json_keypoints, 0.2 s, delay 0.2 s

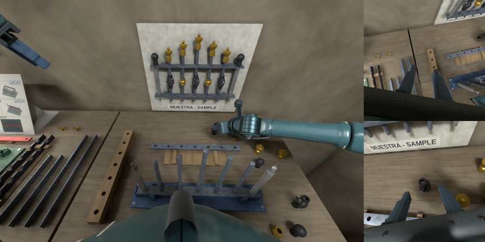R 569 -182 100, 69 16 -71, 21 -98 -1, 58. L 488 375 422, 39 -19 -90, -44 -90 0, 33. Base. Head 0 43. Camera 112 0 562, 73 0 -69, 0 -100 0
{"right": {"points": [485.8, -201.3, 184.4, 560.4, -144.2, 100.1, 576.7, -220.6, 99.0]}, "left": {"points": [441.2, 398.0, 530.1, 476.1, 351.3, 421.9, 499.8, 399.2, 422.0]}, "base": [0.0, 0.0, 0.000], "head": [-0.002, 0.755]}

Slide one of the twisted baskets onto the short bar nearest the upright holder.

{"right": {"points": [484.9, -201.1, 183.1, 559.1, -143.8, 98.6, 577.6, -219.8, 99.6]}, "left": {"points": [441.2, 398.0, 530.2, 476.1, 351.3, 421.9, 499.8, 399.2, 422.1]}}
